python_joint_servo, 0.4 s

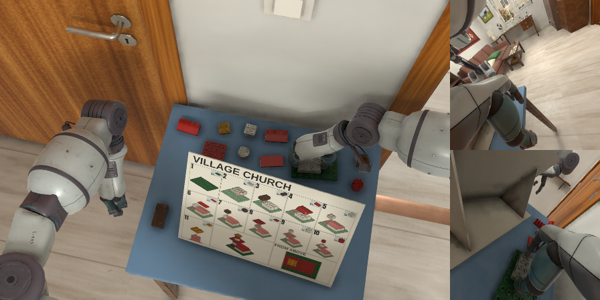R joints 116 60 -100 106 100 -43 -32, 688 -201 35, 0 -2 -100, 34 94 -2, 37, tips 22 18 153, 21 94 154, 9 55 79. L joints 127 40 -110 77 113 -107 -154, 735 319 84, 0 0 -100, 99 -15 0, 50, tips 22 -10 154, 21 -106 155, 8 -54 93. Torso joints 331. Base. Camera 227 138 1449, 37 -8 -93, -28 -96 -2
right.servo_j([2.029, 1.043, -1.741, 1.858, 1.749, -0.751, -0.556])
right.gripper.move(0.037)
right.move_thumb(0.022, 0.018, 0.153)
right.move_index(0.021, 0.094, 0.154)
right.move_middle(0.009, 0.055, 0.079)
left.servo_j([2.222, 0.701, -1.917, 1.337, 1.974, -1.865, -2.681])
left.gripper.move(0.050)
left.move_thumb(0.022, -0.010, 0.154)
left.move_index(0.021, -0.106, 0.155)
left.move_middle(0.008, -0.054, 0.093)
torso.move(0.331)
base.move(0.000, 0.000, 0.000)

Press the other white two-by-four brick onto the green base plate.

right.servo_j([2.028, 1.024, -1.741, 1.826, 1.808, -0.773, -0.656])
right.gripper.move(0.022)
right.move_thumb(0.024, 0.056, 0.144)
right.move_index(0.028, 0.059, 0.145)
left.servo_j([2.219, 0.700, -1.918, 1.335, 1.973, -1.864, -2.683])
left.move_middle(0.009, -0.055, 0.093)
torso.move(0.332)
